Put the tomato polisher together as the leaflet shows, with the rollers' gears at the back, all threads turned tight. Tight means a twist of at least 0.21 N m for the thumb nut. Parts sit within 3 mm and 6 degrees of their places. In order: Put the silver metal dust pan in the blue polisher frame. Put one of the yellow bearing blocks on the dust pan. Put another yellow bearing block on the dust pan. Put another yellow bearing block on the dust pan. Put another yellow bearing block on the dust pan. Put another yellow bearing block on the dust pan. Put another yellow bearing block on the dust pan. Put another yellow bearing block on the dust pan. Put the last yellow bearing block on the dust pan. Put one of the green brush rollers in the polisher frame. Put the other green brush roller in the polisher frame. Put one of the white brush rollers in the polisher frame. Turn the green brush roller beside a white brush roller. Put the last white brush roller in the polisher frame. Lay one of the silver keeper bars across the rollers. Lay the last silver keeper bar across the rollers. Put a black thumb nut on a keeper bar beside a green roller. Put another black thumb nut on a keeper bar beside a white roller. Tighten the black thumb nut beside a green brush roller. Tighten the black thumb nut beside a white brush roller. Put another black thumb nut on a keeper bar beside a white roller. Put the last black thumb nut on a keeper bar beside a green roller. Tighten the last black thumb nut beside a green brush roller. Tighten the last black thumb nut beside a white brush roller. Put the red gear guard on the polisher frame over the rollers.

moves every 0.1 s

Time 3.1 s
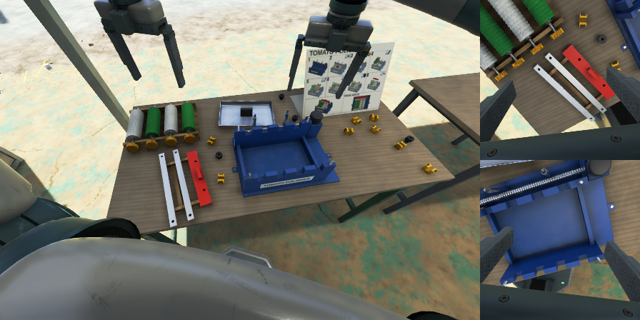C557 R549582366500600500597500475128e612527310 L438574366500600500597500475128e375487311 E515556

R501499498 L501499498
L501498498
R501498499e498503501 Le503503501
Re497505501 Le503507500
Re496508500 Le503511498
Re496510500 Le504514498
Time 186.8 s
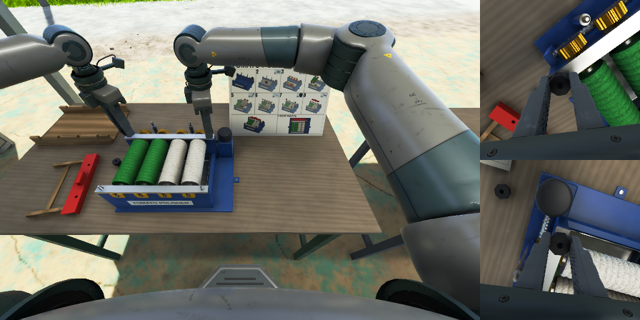C553 R468608363500600500507500400027e551537342 L397608362500600500582500443027e348541293 E500552

R502499499500576500500 L501499498500574500500
R502499499500576499500 L501499499500574500500e502502503
R502499499500576500500 L501499499500574500500
R502499499500576500500e496489498 L501499499500574500500
R502499499500576500500 L501499499500574500500
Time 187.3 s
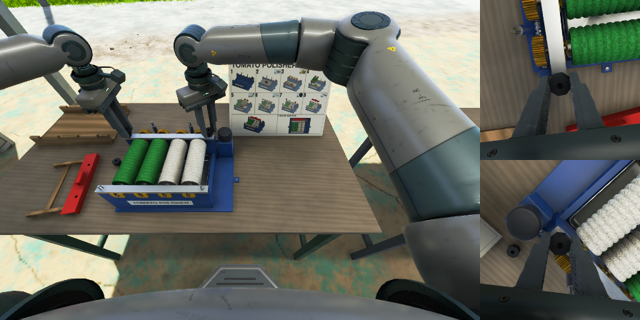C553 R468608363500600500416500445027e551533342 L397608362500600500493500400027e348541293 E500552

R502499499500576500500 L501499499500573500500
R502499499500576500500 L501499499500573500500e502501503
R502499499500576500500 L501499499500574500500
R502499499500577500500 L501499499500574500500
R502499499500577500500 L501499499500574500500
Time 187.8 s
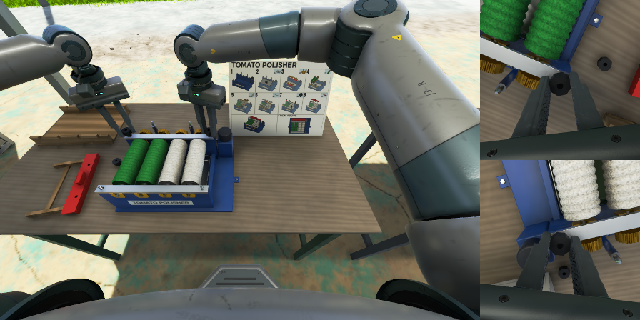C553 R468608363500600500412500547027e550528341 L397608362500600500411500455027e348542293 E500552

R502499499500576500500 L501499499500574500500e502501503
R502499499500572500500 L501499499500570500500
R502499499500552500500 L501499499500551500500
R502499499500530500500 L501499499500529500500
hold
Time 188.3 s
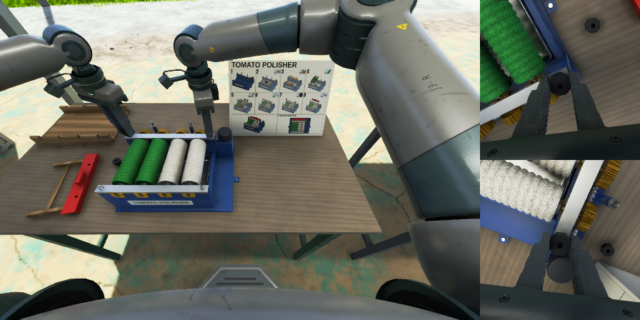C553 R468608363500600500477500597027e549524340 L397608362500600500406500535027e348543293 E500552

hold
hold
hold
hold
R502499499500476500510 L501499499500476500510
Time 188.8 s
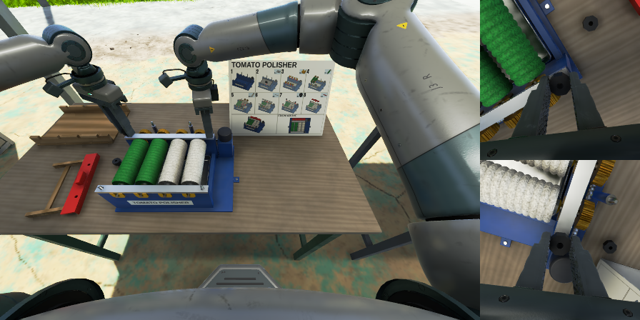C553 R468608363500600500480500598027e549524340 L397608362500600500407500537027e347543293 E500552

R502499499500451500500 L501499499500452500500e501497501
R502499499500432500500 L501499499500434500500
R502499499500425500500 L501498499500427500500
R502499499500423500500 L501498499500425500500
R501499498499422500500 L501498498500423500500e502499503
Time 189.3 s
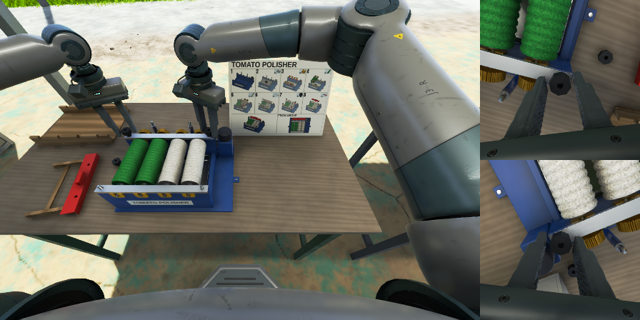C553 R469608363500600500410500543037e550528341 L397608362500600500414500449037e347542293 E500552

R500499499500422500500 L501499498500423500500
R500499499500422500500 L501499499500423500500
R501499499500422500500 L501499499500423500500e503498504
R501499499500423500500 L501499499500424500500
R501499499500424500500 L501498499500425500500
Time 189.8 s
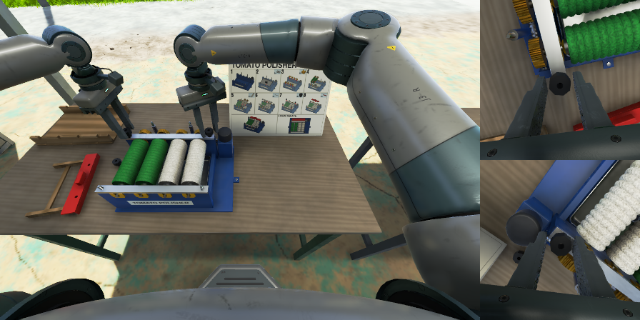C553 R469608363500600500420500440037e551533342 L397608362500600500504500400037e347542293 E500552

R501499498500425500500 L501498499500426500500e503497504
R501499498500425500500 L501498499500426500500
R501499498500425500500 L501499499500426500500
R501499499500426500500 L501499499500427500500e503498504
R501499499500426500500 L501499499500427500500
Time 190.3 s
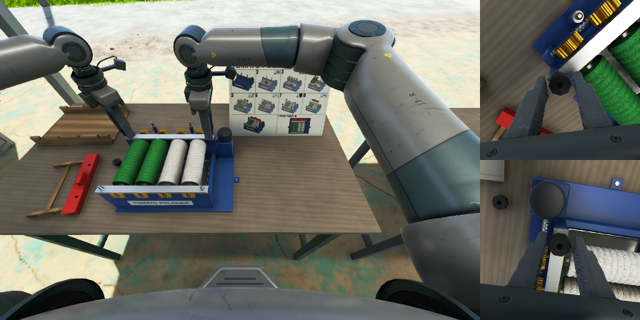C553 R469608363500600500512500401037e551537342 L397608362500600500588500452037e347541293 E500552

R501500499500426500500 L501499499500427500500
R501499499500426500500 L501498499500427500500e501497501
R501499499500426500500 L501498499500427500500
R501499499500426500500 L501498499500427500500
R501499499500426500500 L501499498500427500500e501498501
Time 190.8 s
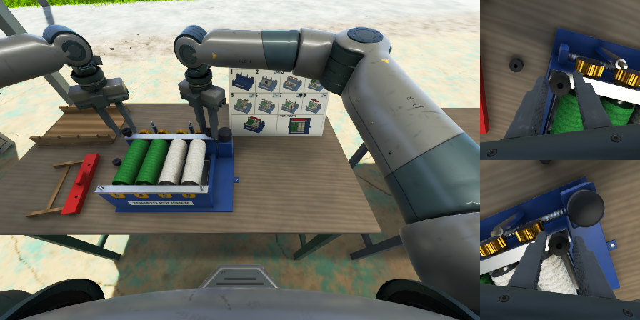C553 R469608363500600500592500460037e551540342 L397608362500600500587500550037e348540293 E500552

R501499499500426500500 L501499498500427500500
R501499499500436500500 L501499499500426500500
R501499499500458500500 L502498499500425500500e501497501
L502499499500424500500
R501499499500492500500 L501499499500424500500
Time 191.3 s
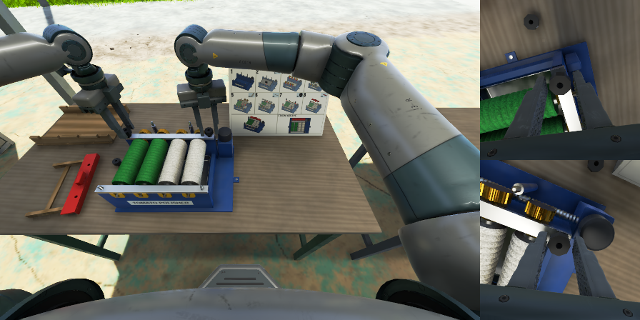C553 R469608363500600500597500526037e552541343 L397608362500600500501500600037e348539293 E500552

L501499499500434500500
L501499499501457500500
L501499499501478500500
Le501497501
hold
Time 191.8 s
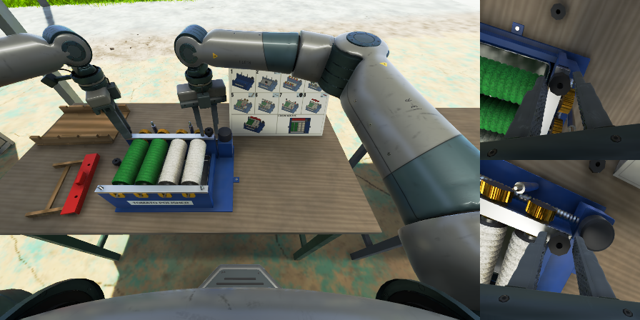C553 R468608363500600500596500527037e552541343 L397608362500600500454500589037e348539293 E500552

hold
L501498499
R501499499500503500463 L501498499500503500463
R501499499500521500500 L501498499500521500500
R502499499500543500500e496495500 L501499499500543500500
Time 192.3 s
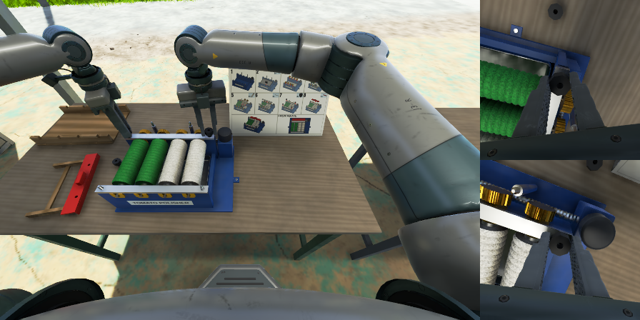C553 R468608363500600500599500516029e552541343 L397608362500600500464500593027e348538293 E500552

R502499499500561500500 L501499498500560500500
R502499499500570500500 L501499498500568500500
R502499499500573500500 L501499499500572500500e501503502
R502499499500574500500 L501499499500573500500
R502499499500574500500 L501499499500573500500
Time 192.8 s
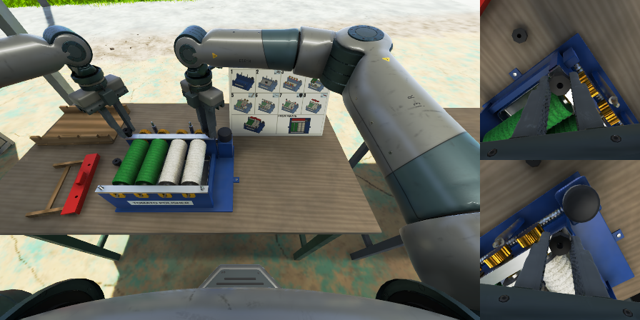C553 R468608363500600500569500428029e551539342 L397608362500600500556500583027e348539293 E500552

R502499499500575500500 L501499499500573500500e501502502
R502499499500575500500 L501499499500573500500
R502499499500575500500 L501499499500573500500
R502499499500574500500 L501499499500573500500
R502499499500574500500 L501499499500573500500e501503502
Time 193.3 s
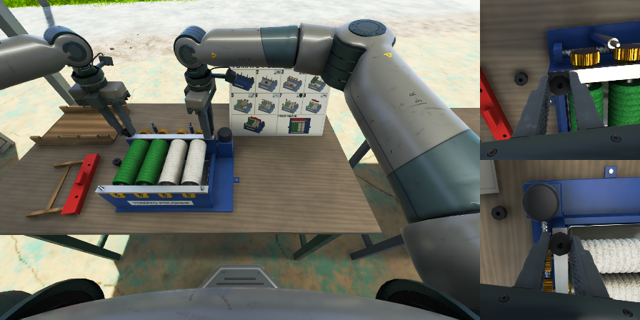C553 R468609363500600500473500404029e551537342 L397608362500600500600500496027e348541293 E500552

R502499499500575500500e497490498 L501499499500574500500
R502499499500576500500 L501499499500575500500
R502499499500577500500 L501499499500576500500e500501500
R502499499500578500500 L501499499500577500500
R502499499500578500500 L501499499500577500500
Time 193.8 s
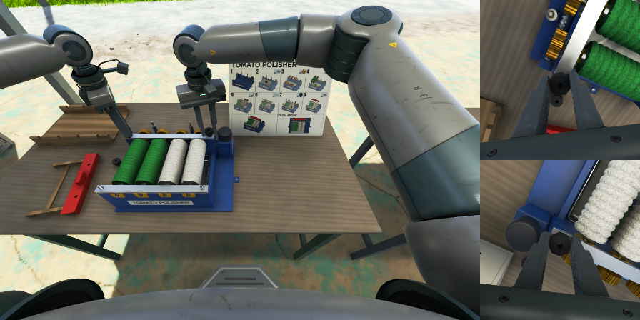C553 R468608363500600500403500477029e550532341 L397608362500600500546500411027e348541293 E500552

R502499499500578500500 L501499499500577500500e501502502
R502499499500578500500 L501499499500577500500
R502499499500578500500 L501499499500577500500
R502499499500578500500 L501499499500577500500e501502502
R502499499500578500500 L501499499500577500500
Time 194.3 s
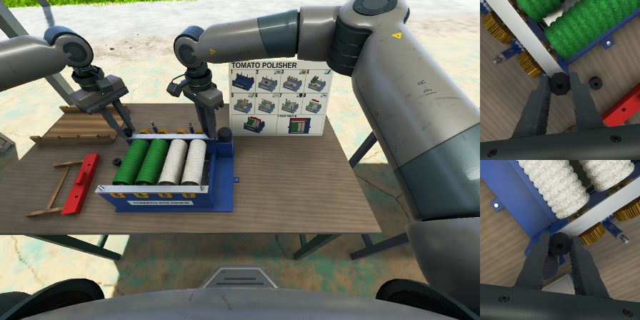C553 R468609363500600500434500575029e550528341 L397609362500600500444500417027e348542293 E500552

R502499499500569500500 L501499499500577500500
R502499499500547500500 L501499499500577500500e500502500
L501499499500577500500
L501499498500577500500
L501499498500568500500
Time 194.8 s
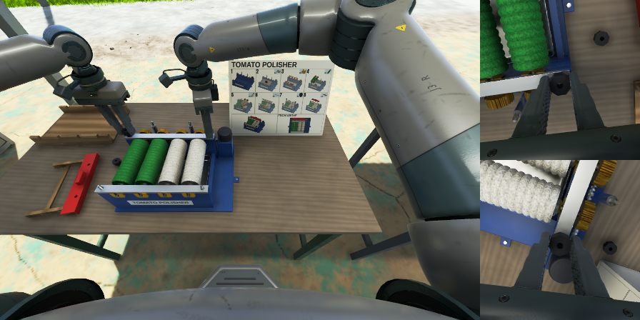C553 R468608363500600500481500598029e549525340 L397608362500600500401500510027e348542293 E500552

L501499498500546500500
hold
hold
hold
hold
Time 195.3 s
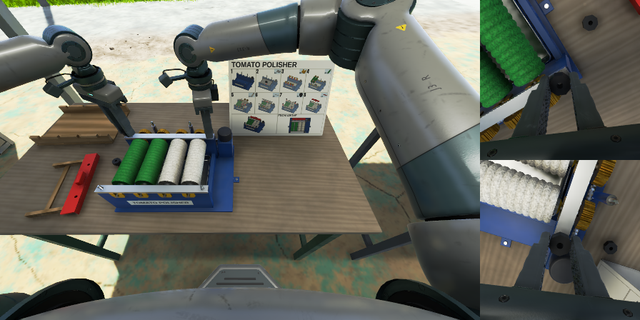C553 R468608363500600500481500598029e549525340 L397608362500600500408500539027e347543293 E500552

R502499499500477500510 L501499499500477500510e501495501
R502499499500453500508 L501499499500454500500
R501499499500435500500 L501498499500436500500
R501499499500428500500 L501498499500429500500
R501499499500427501500 L501499499500427500500e502499503
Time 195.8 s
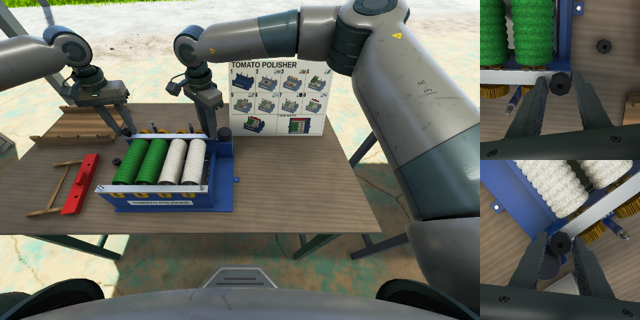C553 R468608363500600500422501563037e550528340 L397608362500600500404500472037e347542293 E500552

R501499498500426501500 L501499499500427500500
R501499498500426501500 L501498499500427500500
R501499499501426500500 L501498499500427500500e501498501
R501500499501426500500 L501499499500426500500
R500499499500425500500 L501499499500426500500
